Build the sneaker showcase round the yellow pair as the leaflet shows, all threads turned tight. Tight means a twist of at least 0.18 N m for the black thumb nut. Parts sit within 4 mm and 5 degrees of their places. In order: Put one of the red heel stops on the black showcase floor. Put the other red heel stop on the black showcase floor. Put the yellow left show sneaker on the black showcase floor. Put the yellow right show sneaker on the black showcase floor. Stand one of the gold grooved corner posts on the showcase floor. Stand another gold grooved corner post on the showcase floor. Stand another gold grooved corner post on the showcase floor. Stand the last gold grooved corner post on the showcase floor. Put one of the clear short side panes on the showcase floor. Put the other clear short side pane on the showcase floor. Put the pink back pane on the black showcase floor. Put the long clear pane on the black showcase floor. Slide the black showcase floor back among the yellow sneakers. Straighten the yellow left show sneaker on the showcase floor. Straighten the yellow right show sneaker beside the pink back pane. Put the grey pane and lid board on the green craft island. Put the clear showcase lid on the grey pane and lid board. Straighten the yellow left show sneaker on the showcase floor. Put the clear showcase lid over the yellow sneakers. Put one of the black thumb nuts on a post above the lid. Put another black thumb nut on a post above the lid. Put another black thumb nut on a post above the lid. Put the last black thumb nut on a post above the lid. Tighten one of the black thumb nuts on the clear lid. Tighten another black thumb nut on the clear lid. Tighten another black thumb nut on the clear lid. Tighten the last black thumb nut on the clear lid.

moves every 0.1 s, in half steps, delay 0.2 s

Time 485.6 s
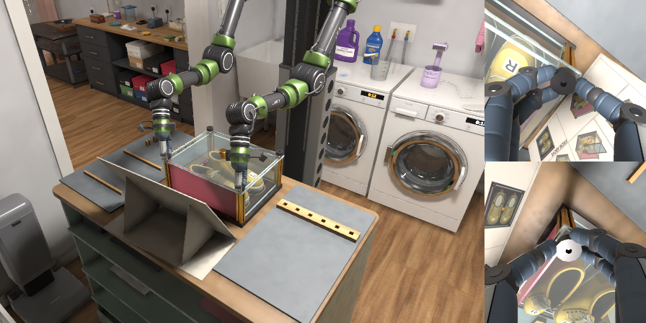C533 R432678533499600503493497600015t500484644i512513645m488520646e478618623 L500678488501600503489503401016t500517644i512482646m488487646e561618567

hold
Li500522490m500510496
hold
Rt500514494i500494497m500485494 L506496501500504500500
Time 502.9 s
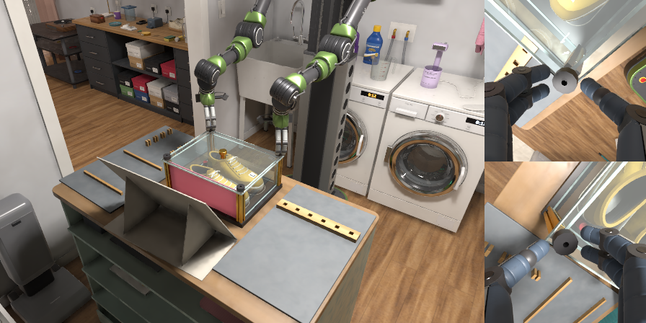C533 R468675586508597479532478408033t500474645i512525647m488524646e510603658 L536675540503598478486522597033t500525646i512476647m488476647e590603603

R500498498501364504500 L498498498502364502500
R500498498501364504500 L500498498501364504500
R501498496499364504500 L500498498499364504500
R503498496499366504500 L500498498499364504500
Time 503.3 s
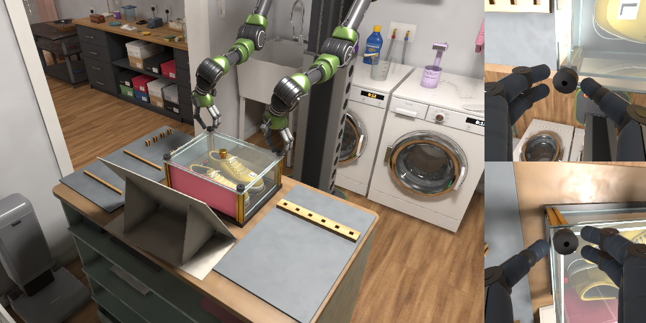C533 R468676586519598490586478453033t500474645i512525647m488524646e512607661 L535675540516598486425521563033t500525646i512476647m488476647e593607605

R502498498497368504500 L500498498499368504500
R502498500497384505500 L502498498497382504500
R502498500497406505500 L502498500497404504500
R502500500497442504500 L502498502497440504500
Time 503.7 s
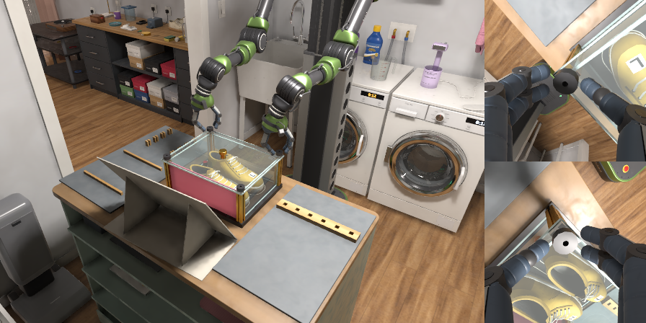C533 R468676585518598508589480541033t500474645i512525647m488524646e514611665 L535676539519598505405519476033t500525646i512476647m488476647e595611609

R502498500498472502500
L500498502
hold
hold
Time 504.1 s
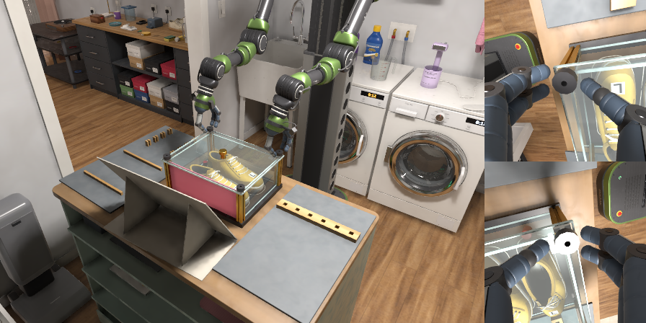C533 R468676585511599513563483575033t500474645i512525647m488524646e514613668 L535675539513599511424517438033t500525646i512476647m488476647e596613612

hold
R501498504
hold
L504500503
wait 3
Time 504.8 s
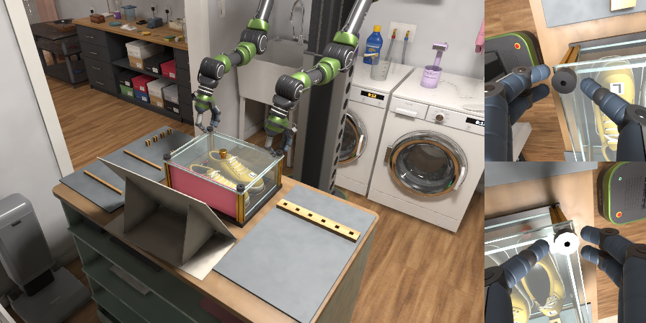C533 R468676585511599513563483576033t500474645i512525647m488524646e514613668 L535676539513599511424517437033t500525646i512476647m488476647e596613612

R502502502t500503500i500496500m500496500 L502502502t500496500i500505500m500504500
R502504502t500509500i500495500 L502504502t500495500m500505500
R502504502t500504500i500495500m500496500 L502504502t500495500i500505500m500505500
R502500502500504500500t500504500i500495500m500496500 L500500502500504500500t500495500i500505500m500505500
R500500502500522500500t500504500i500495500m500496500 L499498504500522500500t500499500i500501500m500501500
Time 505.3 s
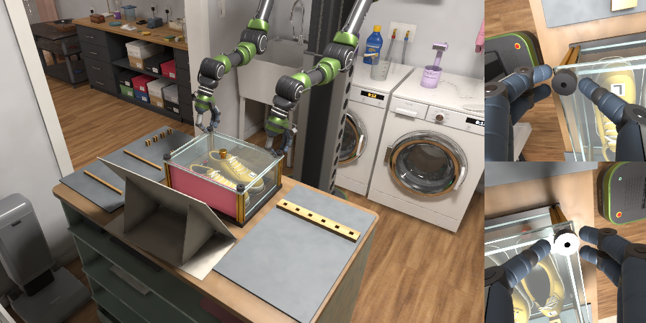C533 R468676585511599513563483576027t500477645i512522647m488522646e514613668 L535676539513599511424517437027t500522646i512479647m488478647e596613612

R499498504500546500500t500500501i500499500m500501500 L501498504500546500500t500495498i500504499m500503499
R499498506500578500500t500503499i500497499m500497499 L501498506500578500500t500492496i500507497m500506497
R501498506500604500500t500507497i500494498m500494498 L501498506500604500500t500490496i500508497m500507498
R501498506500620500500t500510495i500493497m500492497 L500498508500620500500m500505498
